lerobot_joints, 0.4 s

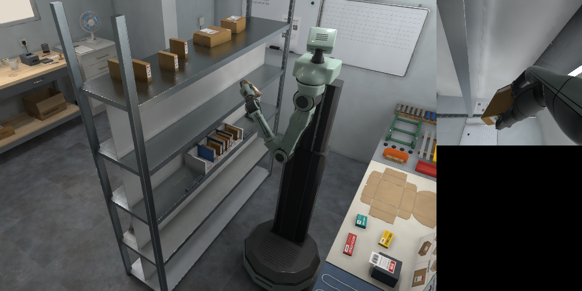R joints 95 6 134 -61 -63 -29, -176 -452 502, -97 -1 -23, -8 -92 39, 69, tips 18 7 152, 27 50 77, 5 140 148, -13 45 71. Torso joints 827. Base. Camera 1554 440 1440, -67 -45 -58, -56 83 1
{"j1.pos": 94.6, "j2.pos": 5.9, "j3.pos": 133.8, "j4.pos": -60.6, "j5.pos": -63.4, "j6.pos": -28.8, "grip.pos": 60, "thumb_x.pos": 18.4, "thumb_y.pos": 7.2, "thumb_z.pos": 152.0, "index_x.pos": 27.5, "index_y.pos": 50.5, "index_z.pos": 77.2, "middle_x.pos": 4.7, "middle_y.pos": 139.8, "middle_z.pos": 147.6, "ring_x.pos": -13.3, "ring_y.pos": 45.0, "ring_z.pos": 70.5, "t1.pos": 827.1, "forward.pos": 0.0, "left.pos": 0.0, "turn_left.pos": 0.0}

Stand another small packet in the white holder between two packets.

{"j1.pos": 93.8, "j2.pos": -2.7, "j3.pos": 134.2, "j4.pos": -48.4, "j5.pos": -66.1, "j6.pos": -21.3, "grip.pos": 47, "thumb_x.pos": 17.2, "thumb_y.pos": 17.1, "thumb_z.pos": 153.0, "index_x.pos": 27.1, "index_y.pos": 49.7, "index_z.pos": 77.7, "middle_x.pos": 5.1, "middle_y.pos": 128.6, "middle_z.pos": 150.5, "ring_x.pos": -13.3, "ring_y.pos": 45.4, "ring_z.pos": 71.1, "t1.pos": 827.1, "forward.pos": 0.0, "left.pos": 0.0, "turn_left.pos": 0.0}
